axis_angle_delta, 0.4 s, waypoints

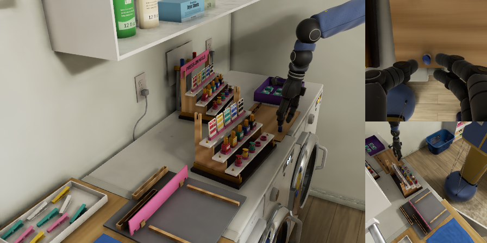R 768 -455 69, 15 4 -99, -6 -100 -5, 26, tips 0 -25 177, 15 24 178, -15 24 178. Camera 431 815 720, 48 -75 -46, -85 -53 -4

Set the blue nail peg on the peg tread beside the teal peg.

position: 0.0 -0.1 -2.2; rotation: -0.21 -0.15 0.97 1.6; gripper: 2.7; index: 0.0 0.0 0.0; middle: 0.0 0.0 0.0
